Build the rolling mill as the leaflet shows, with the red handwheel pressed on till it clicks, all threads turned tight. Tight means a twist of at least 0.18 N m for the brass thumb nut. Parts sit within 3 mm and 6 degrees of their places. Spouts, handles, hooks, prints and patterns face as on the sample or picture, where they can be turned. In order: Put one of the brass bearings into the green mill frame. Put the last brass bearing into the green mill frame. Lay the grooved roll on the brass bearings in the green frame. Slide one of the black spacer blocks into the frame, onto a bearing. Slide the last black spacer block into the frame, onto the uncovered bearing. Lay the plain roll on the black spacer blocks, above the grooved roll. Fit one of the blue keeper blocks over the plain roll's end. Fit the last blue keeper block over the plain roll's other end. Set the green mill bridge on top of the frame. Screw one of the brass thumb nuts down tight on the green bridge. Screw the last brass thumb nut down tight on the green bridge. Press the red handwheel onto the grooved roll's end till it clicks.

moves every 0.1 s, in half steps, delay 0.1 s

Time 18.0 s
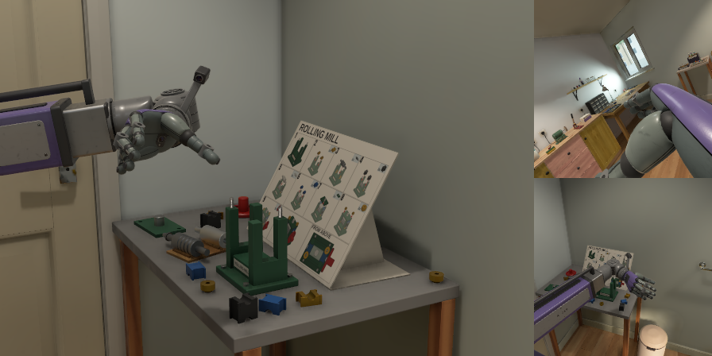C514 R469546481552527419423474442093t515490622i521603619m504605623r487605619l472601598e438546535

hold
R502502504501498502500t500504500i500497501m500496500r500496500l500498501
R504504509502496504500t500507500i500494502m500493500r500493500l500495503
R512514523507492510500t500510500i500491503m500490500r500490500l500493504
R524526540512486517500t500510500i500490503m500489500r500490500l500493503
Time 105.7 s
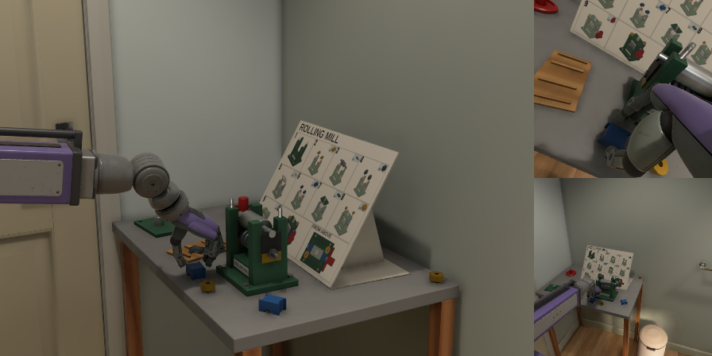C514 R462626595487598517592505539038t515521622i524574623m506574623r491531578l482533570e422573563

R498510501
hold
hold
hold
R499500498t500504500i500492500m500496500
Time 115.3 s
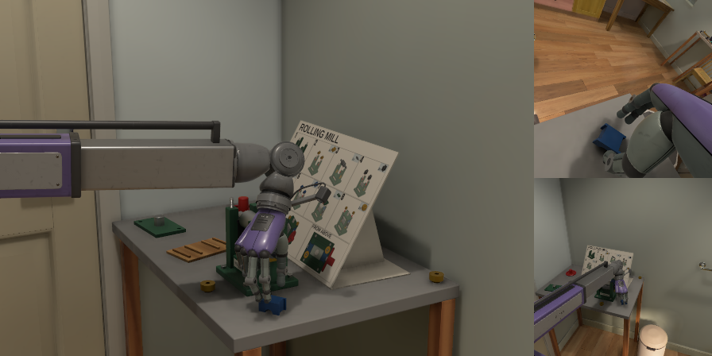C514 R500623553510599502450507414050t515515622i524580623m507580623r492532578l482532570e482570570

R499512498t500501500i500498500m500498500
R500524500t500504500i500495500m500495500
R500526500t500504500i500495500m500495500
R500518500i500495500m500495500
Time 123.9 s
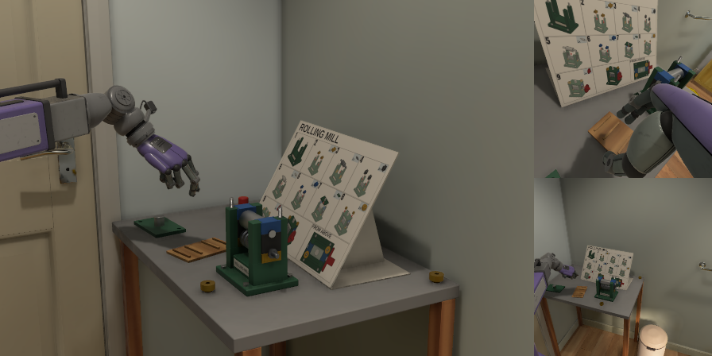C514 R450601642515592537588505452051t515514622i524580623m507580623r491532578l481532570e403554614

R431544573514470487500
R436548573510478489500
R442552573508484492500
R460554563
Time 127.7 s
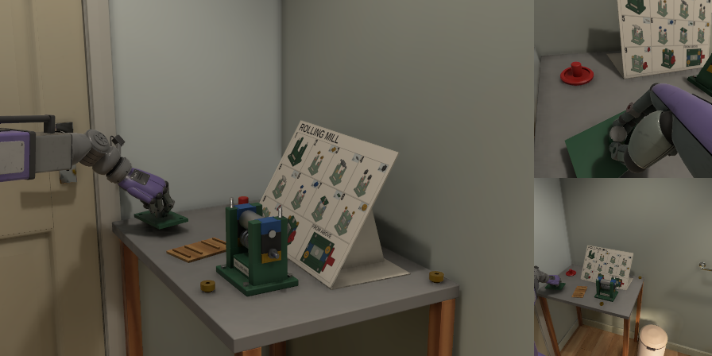C514 R435620670514587548596500471017t513529622i523560622m507561623r492528566l484531557e388576629

R548418425500506500500
R551428421
R554438422502506499500
R555440420
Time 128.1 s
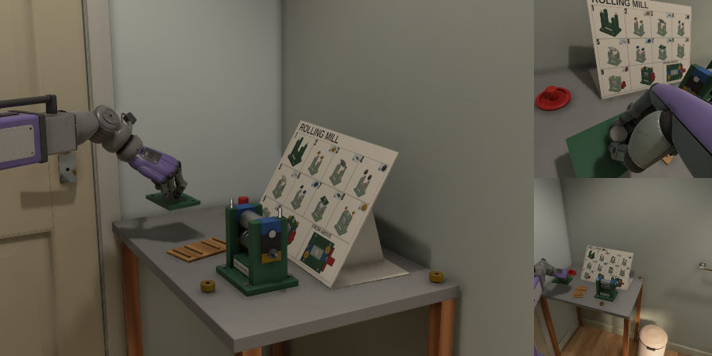C514 R446605655516587547595501468017t513529622i523560622m505560623r492528565l483531556e395563618

R557444419500506500500
R556448417500506500500
R556450417499506498500
R557452415
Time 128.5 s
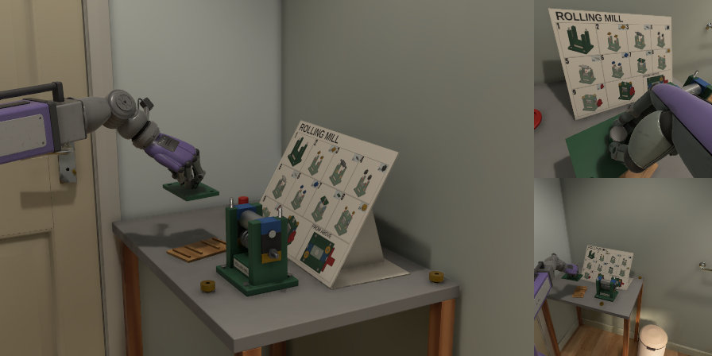C514 R458595638517587547593501464017t513529622i523560622m505560623r492528565l483531556e404555605

R559454414500504500500
R559456416502504499500
R559458414t506525489
R559462414
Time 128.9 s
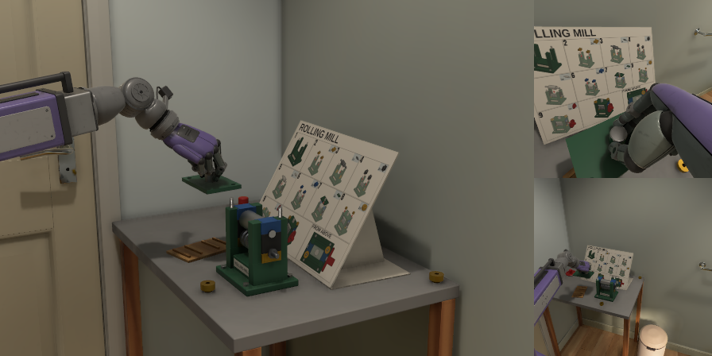C514 R471586620518587547592501462017t513529622i523560622m505560623r492528565l483531556e414548591

R560466413
R560470413
R562478410
R560488413
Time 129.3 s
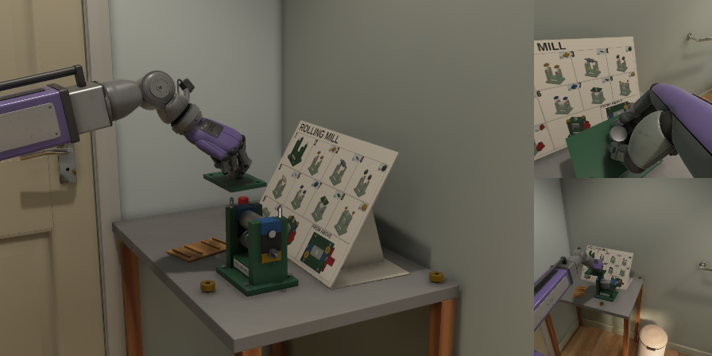C514 R484581602518586547592501462017t513529622i523560622m505560623r492528565l483531556e424543577

R546506430
R529524455
R510526478
R501516493
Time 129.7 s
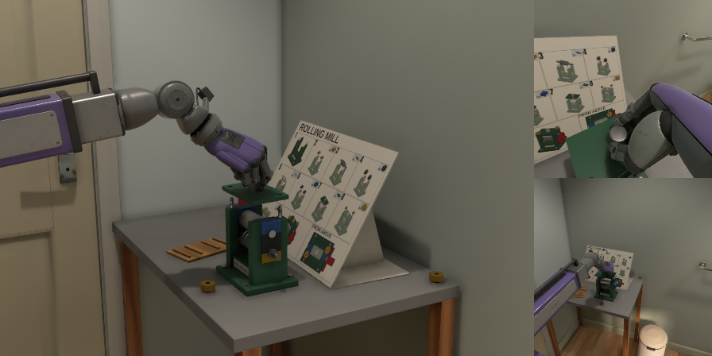C514 R493585590519586547592501462017t513529622i523560622m505560623r492528565l483531556e433545565

R497504497
hold
hold
hold
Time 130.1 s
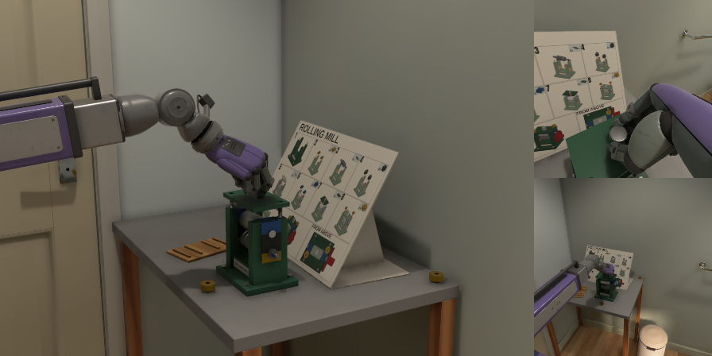C514 R493587590519587546592500462017t513529622i523560622m505560623r492528565l483531556e433548565

hold
hold
R497496497500502500500
R497502497498504501500
R497504497498504501500
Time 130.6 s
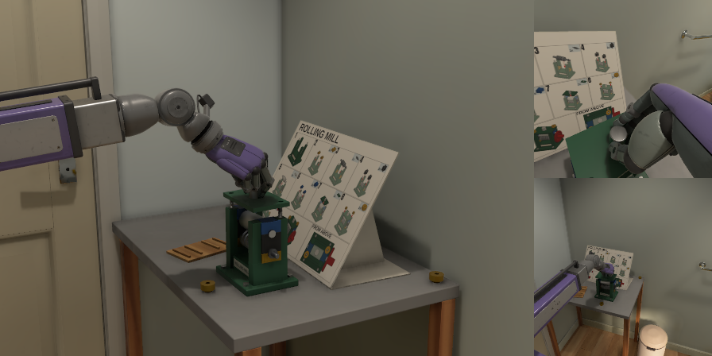C514 R493587590519587546592500461017t513529622i523560622m505560623r492528565l483531556e433548565

R498504496t507525490
R498504496
R498504496
R498504496
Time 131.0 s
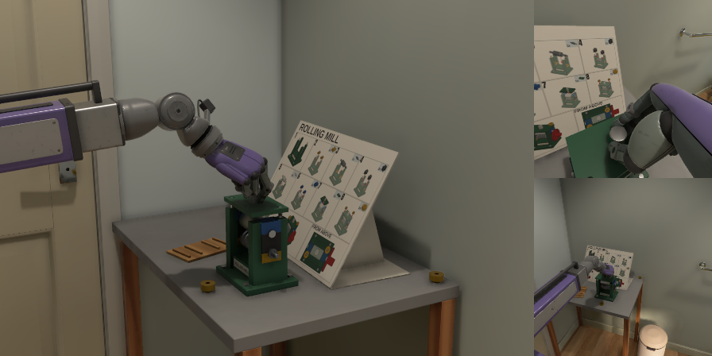C514 R493590590520587545591500460017t514528622i523560622m505560623r492528565l483531556e433550566

R498502496
R498502496
R497504497
R497504497
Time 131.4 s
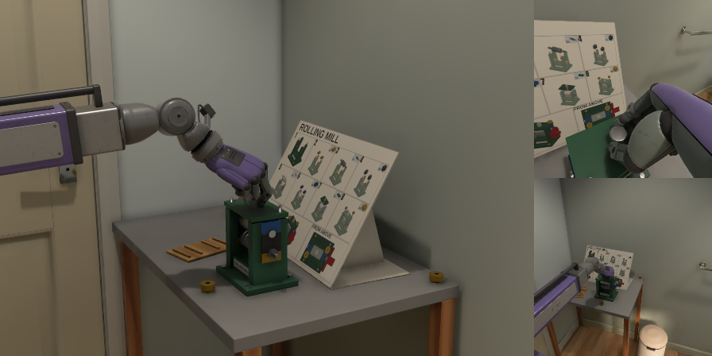C514 R493592590520587545591500460017t514528622i523560622m505560623r492528565l483531556e433552566

R498504496
R498492496
Rt504525490m500489495
hold
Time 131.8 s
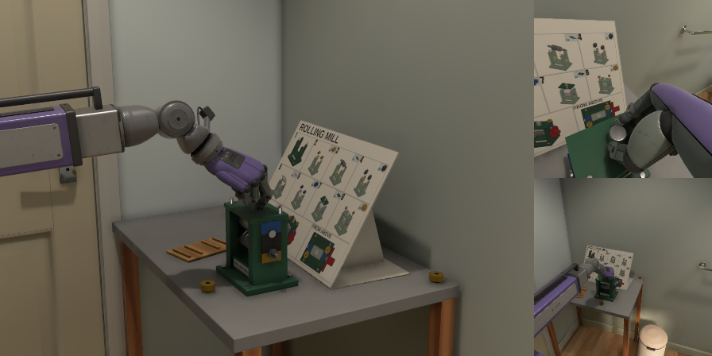C514 R493593590520587545592500460017t515528622i523560622m505560623r492528565l483531556e433553566

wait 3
R497496499t504520493i499492498m500491496
Rt501507498i500497499m500497499r500500499
R499494498t500499500i500501500m500501500r500500499
Rr499500500
Ri500501500m500501500r499500500
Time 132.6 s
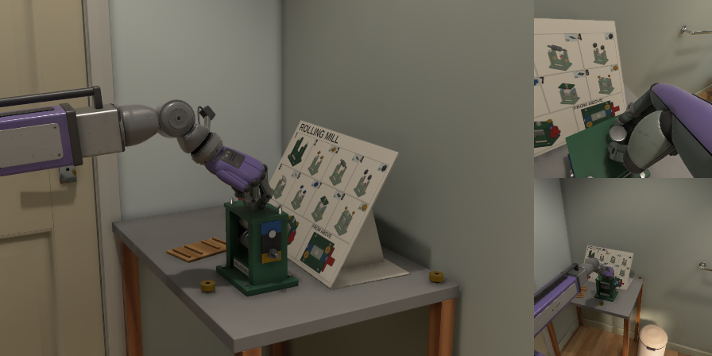C514 R493593590520587545591500460019t514527622i523561623m506561623r492528565l483531556e433553566

Rt500500499i500501500r500500499
Rt501498499i500503500m500503499r501500500
Rt501495499i500507500m500508499r500500503l500500502
R499490498t501494500i500510500m500511500r500501506l500500507
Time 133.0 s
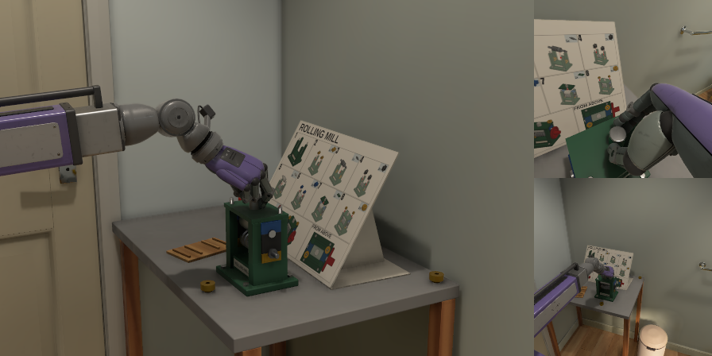C514 R493592590520587545591500460024t514525621i523564623m506564623r492528565l483531556e433552566

R499482498t500493501i500512500m500511501l500500510
R499476498t500493500i500510499m500510500l500500505
R499478498t500496500i500507499r500501503l500500505
R499486498r500501503l500500505
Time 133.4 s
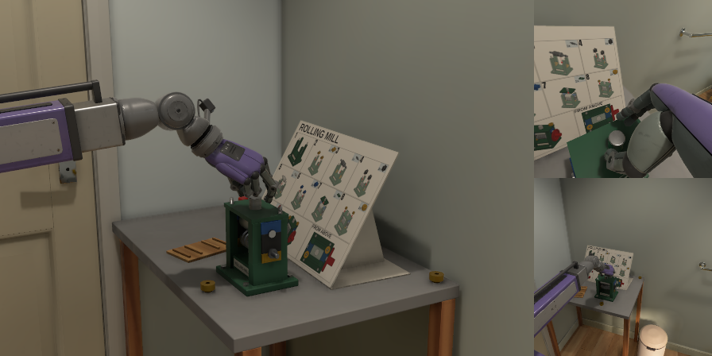C514 R493589590520587545591500460046t515517622i523578624m506578623r492529572l483531564e433550566

Ri500501499
Rr499501503
Rr499501503l500501502
hold
Rt500497501i499504500m500496499
Rt500489502i497512499m499482493
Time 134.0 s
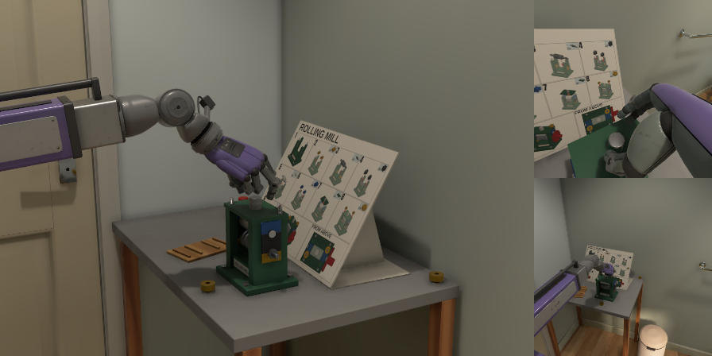C514 R493588590520587545591500460048t515516622i523579623m506580623r491531578l482531569e433549566

Rt500481501i495519497m499471483
Rt500479499i494519496m500466471l500501501
Rm501476473
Rt501492499m501490487
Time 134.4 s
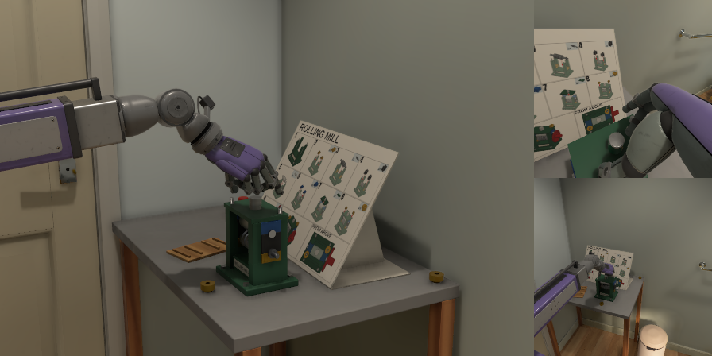C514 R493588590520587545591500460061t514498623i518598620m505549605r491531578l482532570e433549566

Rm501496492
Rt500499500m500498496
R497498497t500502500i500499500
R494496496500496500500t500506500i499496501
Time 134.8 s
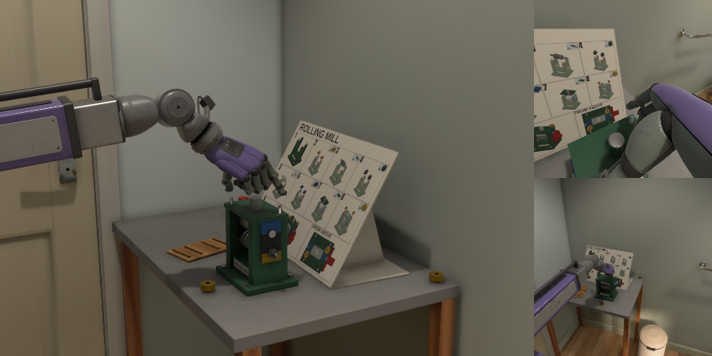C514 R493588590520587545591500460065t515490622i516603619m506537588r491532578l482532570e433549566

R489494496497490499500t500509500i499493502
R483492492492480497500t500510500i499491503
R476488491488472497500t500511500
R473486488488468497500t500511500i500493502
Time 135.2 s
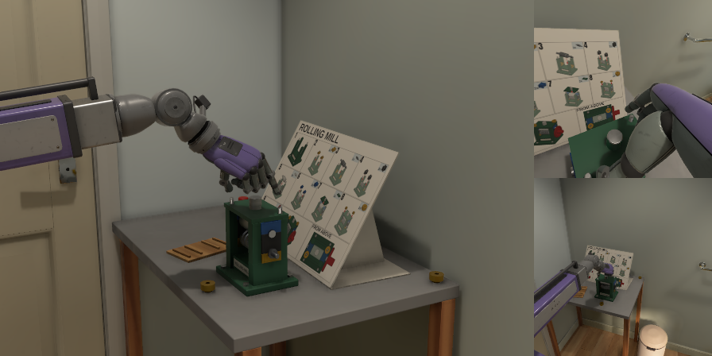C514 R491587589517588544594498467052t515499622i515596621m506537587r491532579l482532570e432548564

R470488485486466497500t500511500i500492501
R470490485486466497500t500508500i500490501
R468490487487466495500t500506500i500490501
R470490485487466495500t500504500i500490501
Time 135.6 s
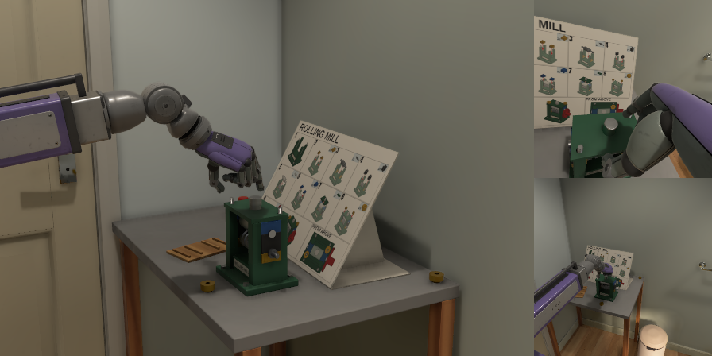C514 R485585586509592538599494491034t515512622i515586622m506537587r491532579l482532570e429546558

R469494483486466497500t500504500
R470496485486466497500t500505500i500498500
R470500485486466497500t500506500i500498500
R469502483486466497500t500496500i500495500
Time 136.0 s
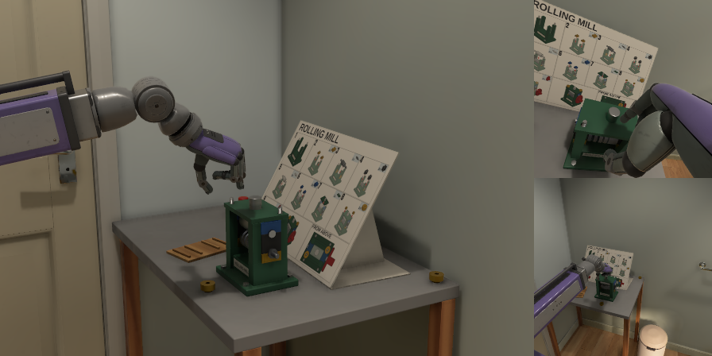C514 R478584583504595530598491517024t515518622i515577623m506537587r491532579l482532570e426544553

R470506485486464497500t500501499i500489499m500499498r500499498l501500499
R474512485486464497500t500503500i500498500m500499500r500500499l501500501
R478518485486466497500
R481524486486466497500m500500501
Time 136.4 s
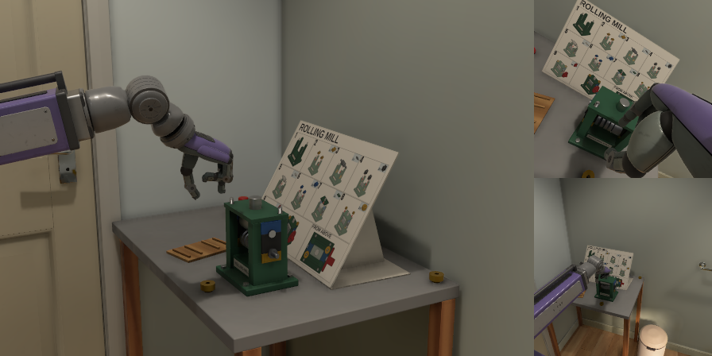C514 R472586580500598519590492542018t515519622i515569623m506536586r491531578l482532570e424544549

R482526488486466497500
R484530489485466496500
R488532492485466496500
R491540495488468497500
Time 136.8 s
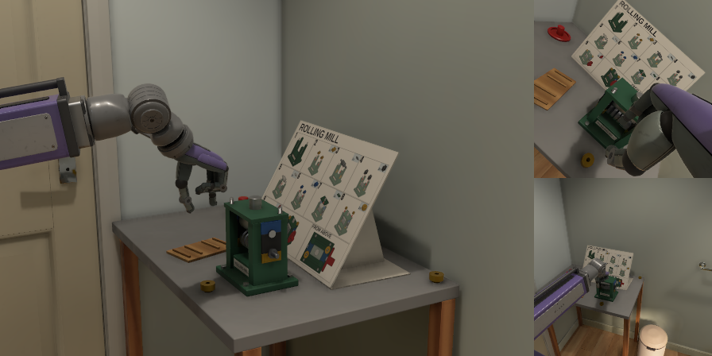C514 R468592577499600508577495564017t515522622i515573623m506536587r491532578l482532570e425547547

R496548495490472498500
R500562496493484499500
R505572496
R508578499
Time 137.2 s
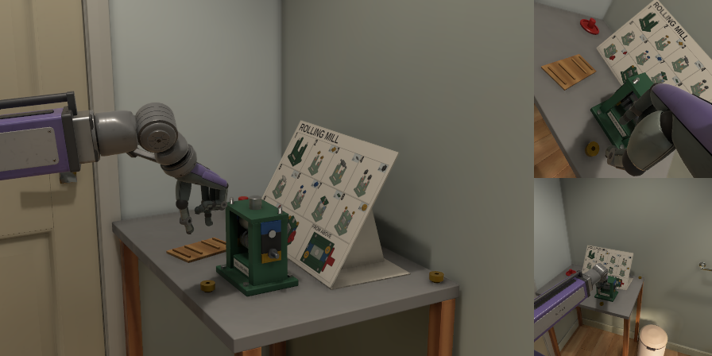C514 R467602576500600501563499578017t515522622i515573623m506536587r491532578l482532570e428554546

R512576502
R512572502
R507562501500500500500
R502542499
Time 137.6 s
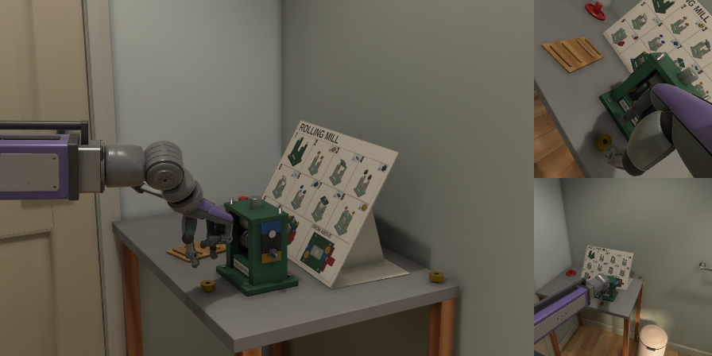C514 R469619576500600500563500578017t515522622i515573623m506536587r491532578l482532570e430567547

R500522500
R499508498
R499502498
hold
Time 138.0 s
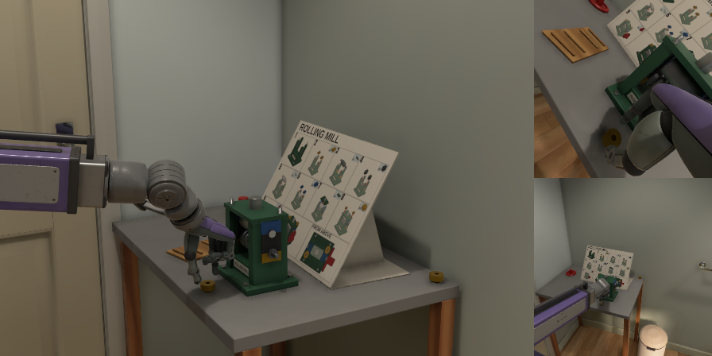C514 R470626577500600500563500578017t515522622i515573623m506536587r491532578l482532570e431572547

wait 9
R500506500
R500514500
R500516500
R499516498
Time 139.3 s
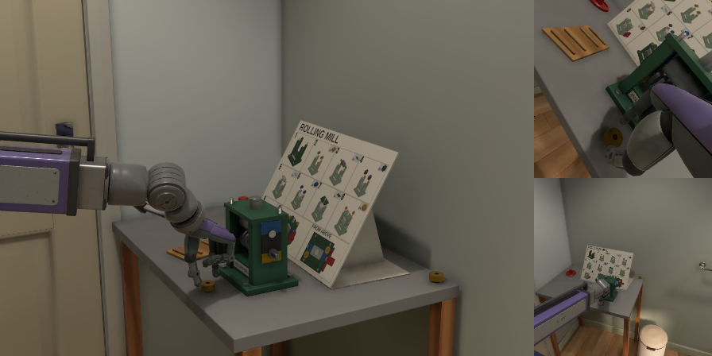C514 R470627577500600500563500578017t515522622i515573623m506536587r491532578l482532570e431574547

R499512498
R501508497
hold
R499500498
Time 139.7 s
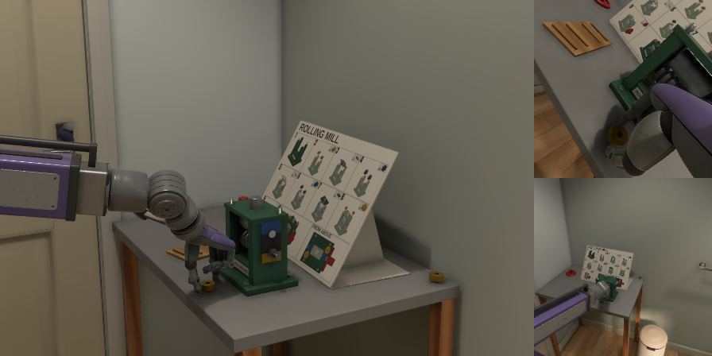C514 R470630577500600500563500578017t515522622i515573623m506536587r491532578l482532570e431576547

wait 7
R500500500t500503500i500493500
R500502500t500506500i500490499
hold
Rt500505499i501494499
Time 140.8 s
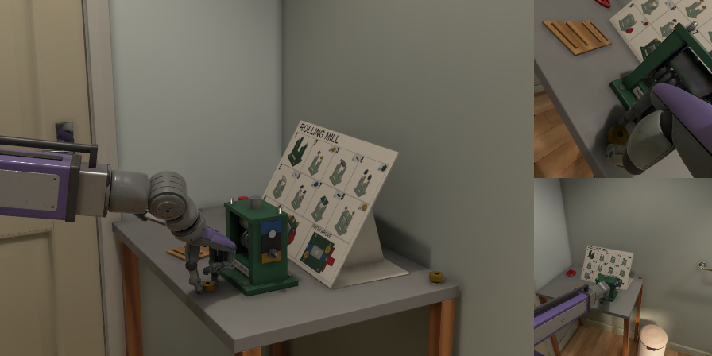C514 R470631577500600500563500578012t515525622i515567623m506536587r491532578l482532570e431577547

Rt500506498i501494499m500500499l500501500
Rt501512496i502488498m500499496r500499496l501500497
Rt501518494i502483496m500498496l502499496
Rt501517495m500498496r500499496l502499496
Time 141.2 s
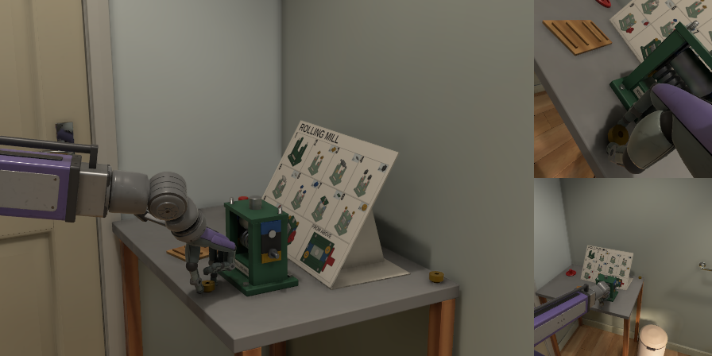C514 R470631577500600500563500578009t516526622i516565623m506536586r491532578l482532569e431577547

R499498498t501518495i503483496m501498496r500499496l502499496
R499492498m501498496r500499496l501499496
R499480498t501518494m500499496r500499496l501499496
R500456500m500499496r500499496l501499496
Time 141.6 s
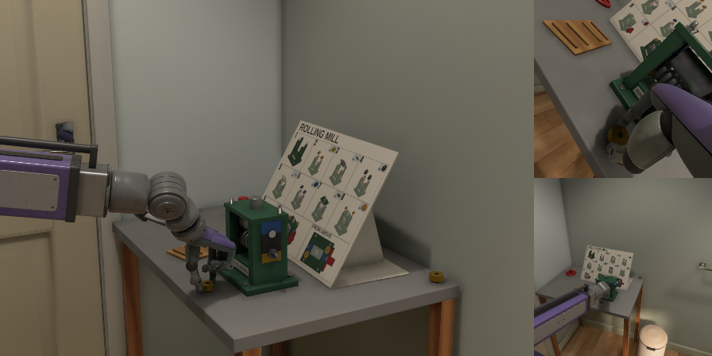C514 R470630577500600500563500578007t515526622i517563622m507533580r491530573l484531563e431576547

R501432502500498500500i501485496m500499496r500499496
R503412507500492500500m500499496r500499496l500500498
R506398515500484500500t502518494m500499496r500499496l500501499
R509396522500478500500
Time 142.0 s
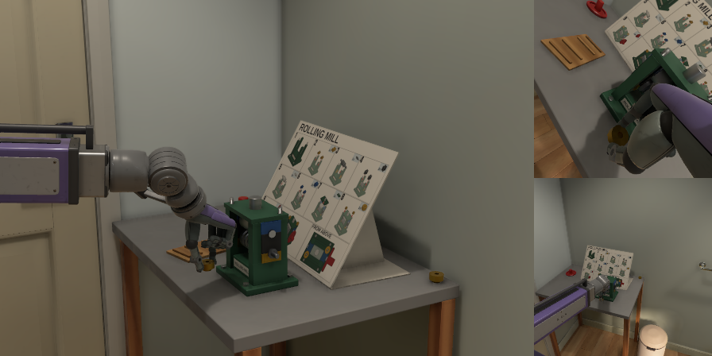C514 R470617577500600500561500579006t515526622i516563622m507532575r492529569l484530559e432566547

R515396530500476500500m500500497r500500496l500501499
R519402540501476502500
R523408549501476502500
R531420561502476499500m500501498r500500497
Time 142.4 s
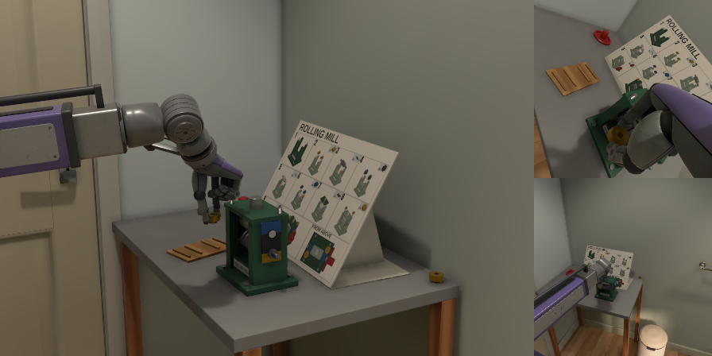C514 R473596584500600500547500588006t516526622i516563622m507532572r492528566l483531557e439548552

R535440570502476499500
R530484559500478500500
R518520538500484500500
R507530517502492499500
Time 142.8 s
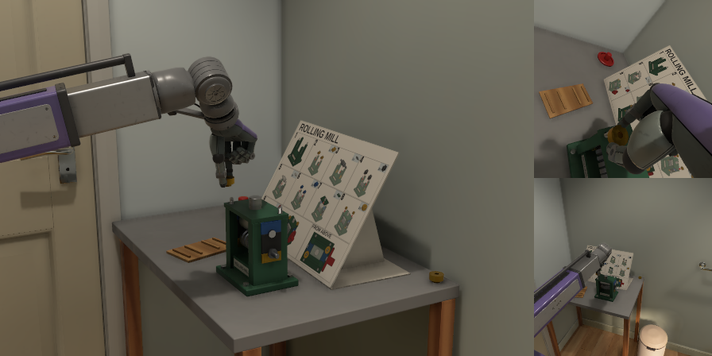C514 R480584597500600499531501595007t516526622i516563622m507532570r492528565l483531557e451538563

R500520504
R499510498
hold
hold
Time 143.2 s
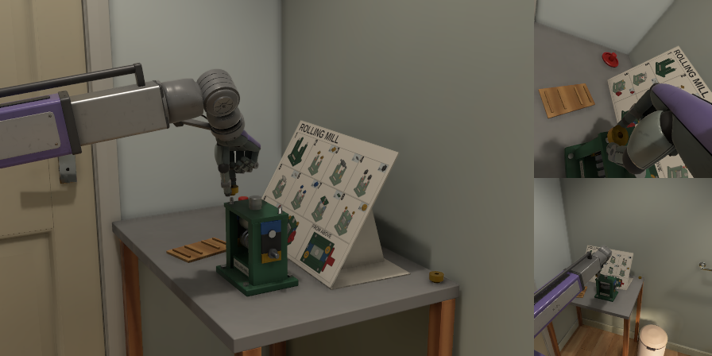C514 R481589600500600500527500596007t516526622i516563622m507533570r492528565l483531557e453542564

hold
R497498499
R498500501
R499504503
R498508501
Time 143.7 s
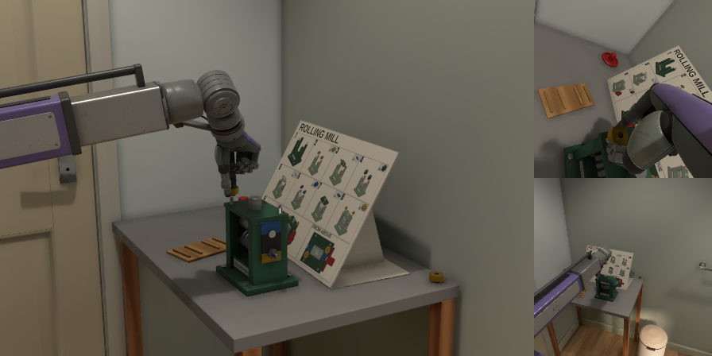C514 R481590600500600500527500596007t516526622i516563622m507533570r492528565l483531557e453543564

R497508499
R499508498
R499510498
R499510498
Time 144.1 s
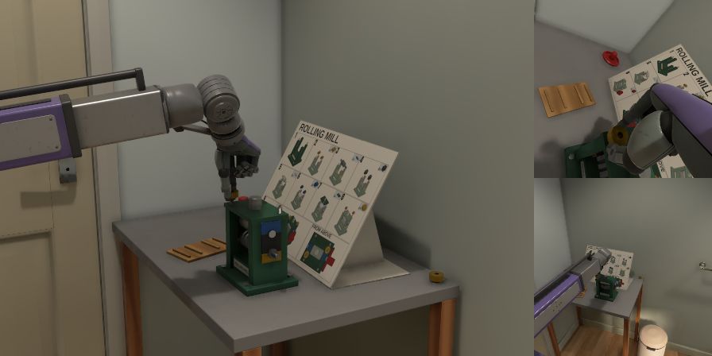C514 R481592600500600500527500596007t516526622i516563622m507533570r492528565l483531557e453544565

R499510498
hold
R499496498
hold
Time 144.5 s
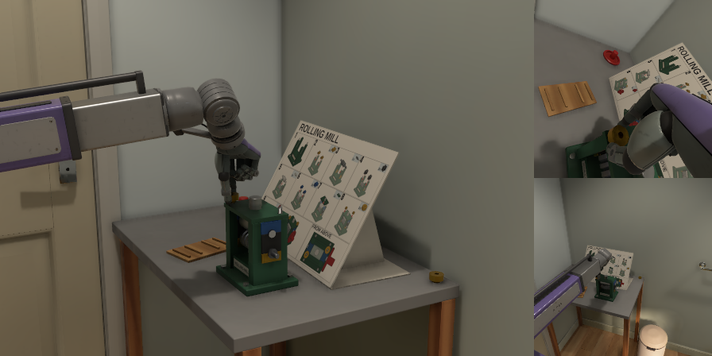C514 R481593600500600500527500596007t516526622i516562622m507533570r492528565l483531557e453546565

hold
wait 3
R497498499500546500500
R497500499500592500500
R497498499500612500500
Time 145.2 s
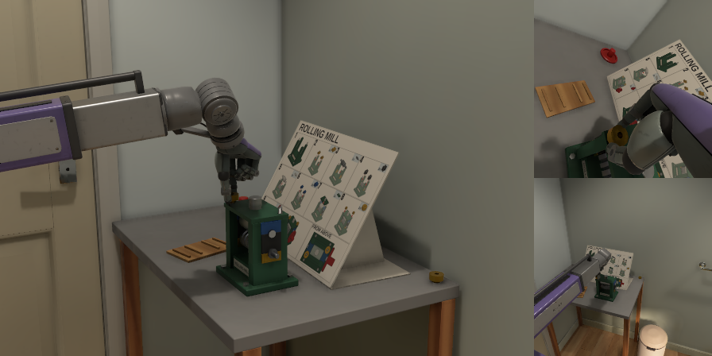C514 R481593600500600500539500592007t516525622i516562622m507533570r492528565l483531557e450546565

R497498499502606499500
R497498499501568497500
R497498499501526497500t504519494
R497498499
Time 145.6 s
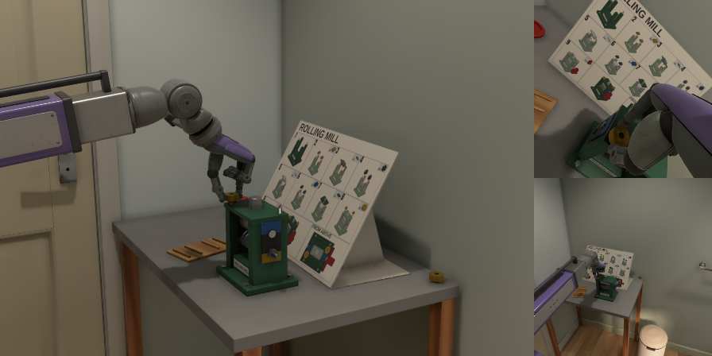C514 R481593600500600501588500547007t513526622i516563622m507533570r492528564l483531557e436546573

hold
R496498500t504514496i502489497
R491498493498500501500t501505499i500496499r500500499
R486498487t500499500i500499500r500500499l500500499
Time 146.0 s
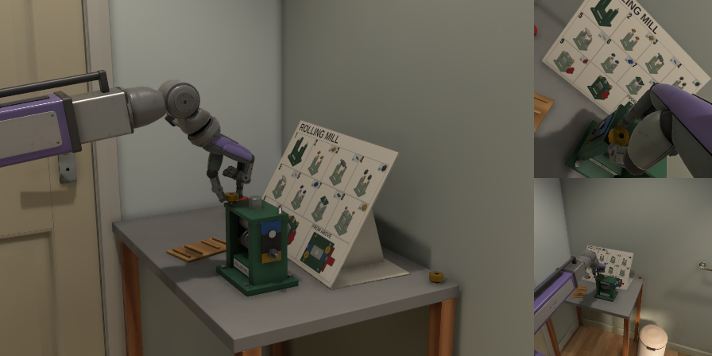C514 R481593600501600501590499545007t514526622i516563622m507533570r492528564l483531557e435546573

R485498476i500498500r499500500l500500499
R487498464t500496500r499500500l500500501
R486498462t500497500i501493499r500500501l500500501
R480500469t500496500i501492499r501500500
